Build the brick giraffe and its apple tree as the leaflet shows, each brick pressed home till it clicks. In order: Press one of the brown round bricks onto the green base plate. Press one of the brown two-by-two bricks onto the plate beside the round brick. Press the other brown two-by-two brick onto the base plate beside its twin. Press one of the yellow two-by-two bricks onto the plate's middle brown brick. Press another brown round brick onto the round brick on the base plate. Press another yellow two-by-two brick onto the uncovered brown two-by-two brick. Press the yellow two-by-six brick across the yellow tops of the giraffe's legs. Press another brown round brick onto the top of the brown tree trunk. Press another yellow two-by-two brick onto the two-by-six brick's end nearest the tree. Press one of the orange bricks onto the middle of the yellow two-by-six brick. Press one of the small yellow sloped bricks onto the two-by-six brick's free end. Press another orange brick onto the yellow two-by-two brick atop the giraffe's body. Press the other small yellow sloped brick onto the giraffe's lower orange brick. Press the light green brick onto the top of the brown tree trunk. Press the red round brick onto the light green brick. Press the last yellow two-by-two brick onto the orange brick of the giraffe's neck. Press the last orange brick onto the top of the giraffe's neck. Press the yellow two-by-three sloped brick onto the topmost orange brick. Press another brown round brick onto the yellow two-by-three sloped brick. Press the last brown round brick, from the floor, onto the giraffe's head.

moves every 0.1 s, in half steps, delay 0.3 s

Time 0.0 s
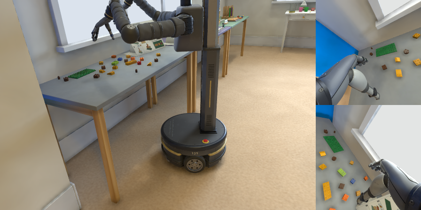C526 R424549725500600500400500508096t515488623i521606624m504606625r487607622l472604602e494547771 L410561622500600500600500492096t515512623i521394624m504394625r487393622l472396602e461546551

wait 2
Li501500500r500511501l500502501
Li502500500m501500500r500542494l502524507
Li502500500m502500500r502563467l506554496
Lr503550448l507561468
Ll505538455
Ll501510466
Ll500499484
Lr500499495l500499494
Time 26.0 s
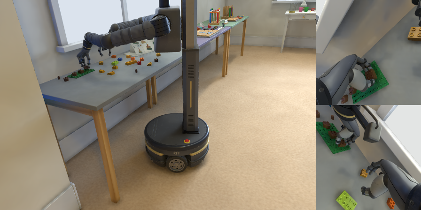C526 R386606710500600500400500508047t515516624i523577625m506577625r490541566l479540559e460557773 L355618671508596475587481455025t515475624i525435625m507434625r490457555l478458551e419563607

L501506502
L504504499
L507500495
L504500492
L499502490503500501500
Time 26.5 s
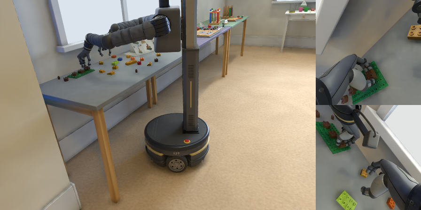C526 R386606710500600500400500508047t515516624i523577625m506577625r490541566l479540559e460557773 L355619672506596473588482456025t516475624i525435625m507434625r490457555l478458551e419563607

L498504488517500505500
L502506489529500509500
L504518488533500510500
L503528490530500508500
L502526495518500504500
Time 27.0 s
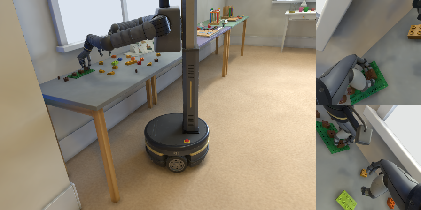C526 R386607710500600500400500508047t515516624i523577625m506577625r490541566l479540559e460557773 L356620670502599484588491454025t516475624i525435625m507434625r490457555l478458551e419567598

hold
hold
hold
L500530500
L500536500
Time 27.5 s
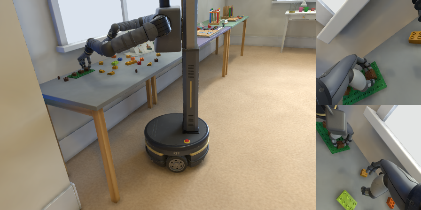C526 R386606710499600500400499508047t515516624i523577625m506577625r490541566l479540559e460557773 L356621669497600499589502454025t515475624i525435625m507434625r490457555l478458551e421571589

Lt503468489
hold
hold
R477510506499494498500 L500516500498500501500t501483496i498508498m499508497
R455518511499488498500 L500500500t501500500i500500501m500501500e500494494
R444526515500482500500 L500498500500502500500t500502500i500499500m500499500e498492494
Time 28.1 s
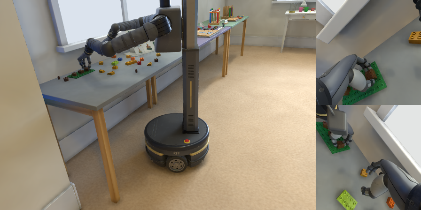C526 R386606710499600501400499507047t515516624i523577625m506577625r490541566l479540559e460557773 L356621669498600499589502454025t515475624i524435625m507435625r490457555l478458551e421572590

R444528515500480500500 L500494500t500502500i500497500m500497500
R462528511498484501500 L503476501501500502500t500502499i500496499m500496499
R479526505499490503500 L503458497t500506500i500491500m500492500r500501502l500501501
R493516505501496502500 L507448466500500500500t500506500i500491500m500492500r501504504l501502505
L517450433r500501505l500501504
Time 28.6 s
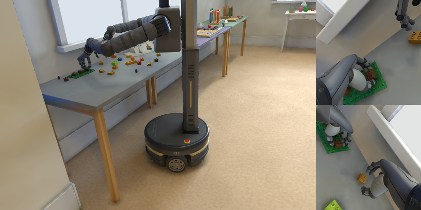C526 R374612713500600500400500494047t515516624i523577625m506577625r490541566l479540559e457559770 L356620669498600499588501453031t515478624i524432626m507432625r490457555l478458551e420570589

R502500499 L523466401501500497500t500501500r500501503l501502504
R501500497 L528482385r500499504l501501504e527490389
L529492382r500500504l501501504
L529492388501500496500l500499503
L524494403r500500502l500500501
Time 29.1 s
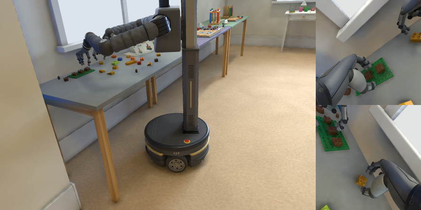C526 R373615713500600500400500491047t515516624i523577625m506577625r490541566l479540559e457560770 L360609653498600500588502453046t515484624i524423626m507423625r490459561l478461556e423566568

L519494419r500500502l500500501
L514496442
L510498463r500501501
L504500482
hold
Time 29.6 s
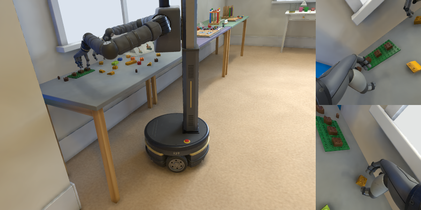C526 R373615713500600500400500491047t515516624i523577625m506577625r490541566l479540559e457560770 L366607627499600500589501453046t515484624i524423626m507423625r490459565l478461559e434565548

L500500500
hold
R500504500t500504500i500496500m500496500
R501520497t500505500i500495500m500495500
R501538497499502498500i500495500m500495500
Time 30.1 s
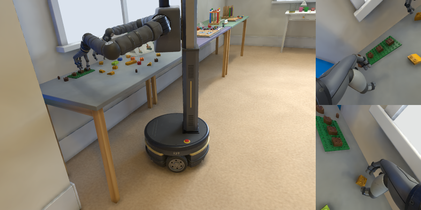C526 R372615713500600500400500491046t515516624i523577625m506577625r490541566l479540559e457560770 L367606623500600500588500453046t515484624i524423626m507423625r490460566l478461560e435565546

R502538499t500504500i500495500m500495500
R500526500t500503500i500495500m500495500e497504497
R502512499t500503500i500495500m500495500
R499502498t500504500i500495500m500495500
Rt500501500i500495500m500495500
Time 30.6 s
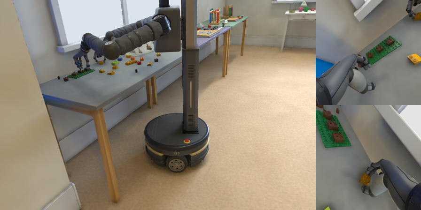C526 R373622713501600500400501492033t515522624i523569625m506570625r490541566l479540559e457563769 L367606623500600500589500453046t515484624i524423626m507423625r490460566l478461560e435565546

R500500500t500505499i500498499m500497499
Rt501518496i499493498m500493497r500500498l500500499
Rt503530490i498488495m500488494r500500497l500500497
Rt503532489i498485495m499486494
R500496500t503532489i498483495m499484494r500500497l501500498
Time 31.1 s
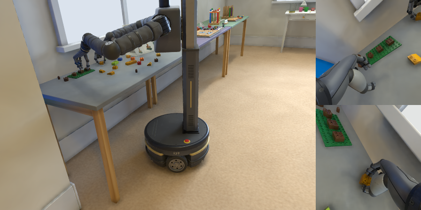C526 R373623713500600500400500492027t515524624i523566625m506566625r490541565l479540558e457562769 L367606623500600500588500453046t515484624i524423626m507423625r490460566l478461560e435565546

R499478498501498502500m499484493r500500497l501501498
R496460489503492503500l500501498
R485454457504478505500t503532488r500500497l500500498
R472458421505464507500l500500498
R462474397506450511500r500501497l500500498
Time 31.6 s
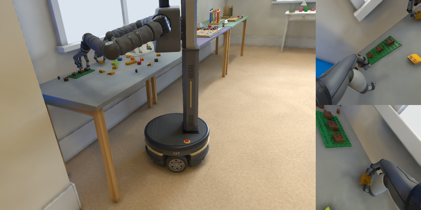C526 R372618712499600501401499489026t515525624i523565625m506565625r490540561l479540555e457561769 L367606623500600500588500453046t515484624i524423626m507423625r490460566l478461560e435565546

R456486386507440514500e444494443
R457492383506436517500e446496436 Le497492499
R457490383502436518500r499501498l500501499e449498433
R459492387500440517500
R459494394499446515500
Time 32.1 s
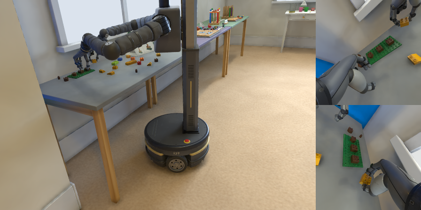C526 R362612685487599503417491444026t515525624i523565626m506565625r491541557l479540552e443559756 L367607623500600500588500453046t515484624i524423626m507423625r490460566l478461560e435564546

R464498409498456513500
R473502429497468510500
R483510457498482507500
R493518479499492504500
R498514494
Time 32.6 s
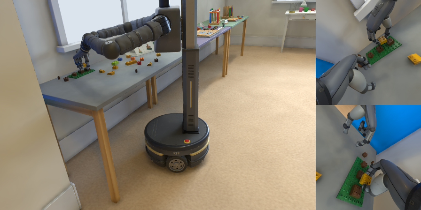C526 R352611658476597494452483414026t515525624i523565626m506565625r490542556l478541551e432562736 L367607623500600500589500453046t515484624i524423626m507423625r490460566l478461560e435564546

R499506498498500501500
R500500500
hold
hold
R497504499
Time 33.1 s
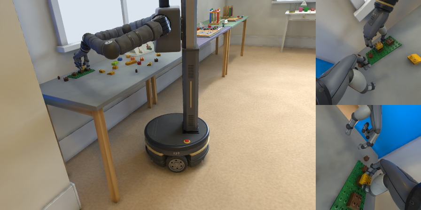C526 R351613656474596492455481413026t515525624i523565626m506565625r490542556l478541551e432565733 L367606623500600500588500453046t515484624i524423626m507423625r490460566l478461560e435564546

R496508495497498499500
R499508496
R498506501
R495502504
R492500503
R491500499
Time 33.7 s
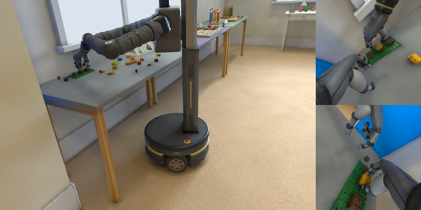C526 R350615655475596491456480412026t515525624i523565626m506565625r490542556l478541551e432566731 L367606623500600500589500453046t515484624i524423626m507423625r490460566l478461560e435564546

R493502492501500497500
R491504493505500483500
R488508496509500471500
R489520498510500467500
R493530498508500470500
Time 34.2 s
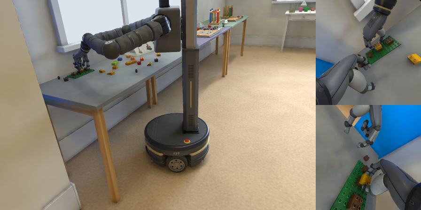C526 R348615654477597492455482412026t515525624i523565625m506566625r490542556l478541551e430566726 L367606623500600500589500453046t515484624i524423626m507423625r490460566l478461560e435564546

R499528498506500481500
hold
hold
hold
R501510502t502524492i499488496m500488495r500501500
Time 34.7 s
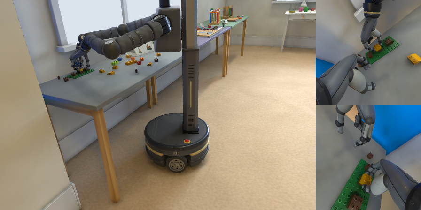C526 R347617654500600498453498412026t515525624i523565625m506565625r490542556l478541551e427562709 L368606623499600500588501453046t515484624i524423626m507423625r490460566l478461560e435564546

R499498503t501508498i500496499m500496499
R499498503t500499500i500501500m500501500r500499500
R499494503t499498500i500502500m499502500r500499500
R501478502t499498500i499503500m500503500
R503458501t500497500i500504500m500504500
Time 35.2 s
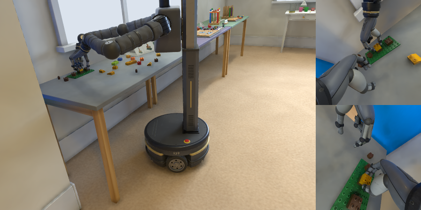C526 R347616654501600499453499412027t516524624i524566625m507566625r490543556l478541551e427561710 L367607623500600500589500453046t515484624i524423626m507423625r490460566l478461560e435564546

R513438500501502502500t500492500i500509500m500509500r500499504l500499501e497468541 L500500500
R526426502501506502500t500494500l500498505e501460563
R552438503500510500500t500497500r500499507l500499504
R577460503499512498500
R594476503499512498500r500500504l501500502
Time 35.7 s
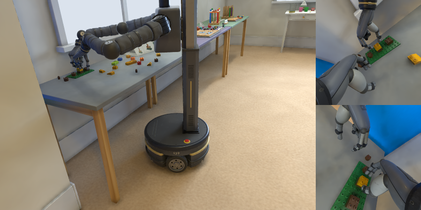C526 R348606654500600499452499412042t515517624i523574626m506574625r490541558l478541552e427555718 L367606623500600500589500453046t515484624i524423626m507423625r490460566l478461560e435564546

R606484506500514500500r500500502
R612488518500516500500r500500502l500500502e537476589
R610486536501518497500l500500502e543470587
R601486554501518497500
R591488568501518497500
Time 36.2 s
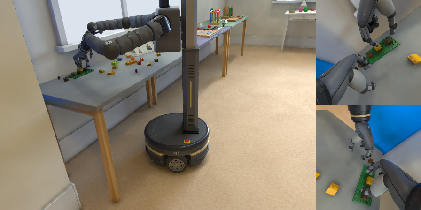C526 R372597656499600499441499419046t515516624i523577626m506577625r490540565l479540557e434549743 L367606623500600500588500453046t515484624i524423626m507423625r490460566l478461560e435564546

R580486578501516497500l501500501
R569486582501514497500
R555488578501512497500
R543492568501508497500
R530494551502506499500
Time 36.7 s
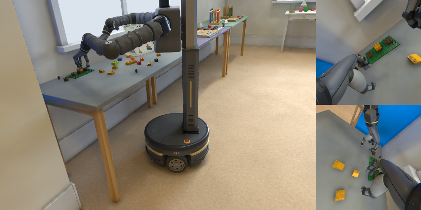C526 R396593673499600500429499430046t515516624i523577626m506577625r490540566l479540559e450546766 L367606623500600500588500453046t515484624i524423626m507423625r490460566l478461560e435564546

R523496535e534494526
R514496521e524488515
R505498509499500498500e508496504
Re500504500
hold
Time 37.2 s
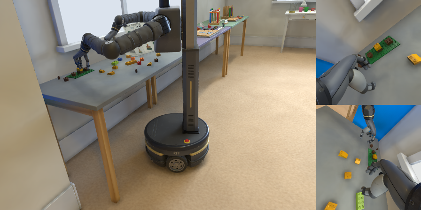C526 R406591688499600500424500435046t515516624i523577626m506577625r490540566l479540559e462544775 L367606623500600500588500453046t515484624i524423626m507423625r490460566l478461560e435563546

hold
B496500499
B483500497
B469500495
B461500493
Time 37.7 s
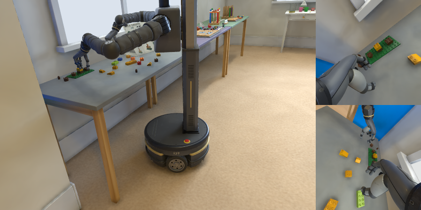C526 R406591689500600500424500435046t515516624i523577626m506577625r490540566l479540559e463545776 L367606623500600500588500453046t515484624i524423626m507423625r490460566l478461560e435564546

B464500493
B477500495
B492500496
B501500490
B502500479
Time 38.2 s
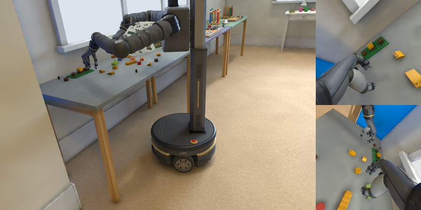C526 R425591689500600500423500436046t515516624i523577626m506577625r490540566l479540559e482545775 L384605625499600500588501452046t515484624i524423626m507423625r490460566l478461560e450564546

R503498503 L503498503 B500500466
B499500454
B500500444
R499502503500502500500 L497502503 B500500437
L497502503 B500500431
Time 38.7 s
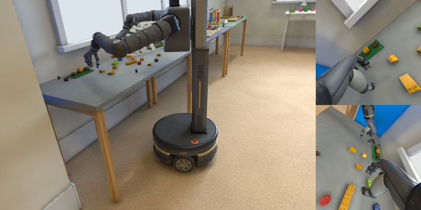C526 R428591698500600500418500442046t515516624i523577626m506577625r490540566l479540559e495545780 L383606637500600500584500445046t515484624i524423626m507423625r490460566l478461560e440564555

B500500426
L504496501500502500500 B500500423
B500500423
B500500425
B500500430
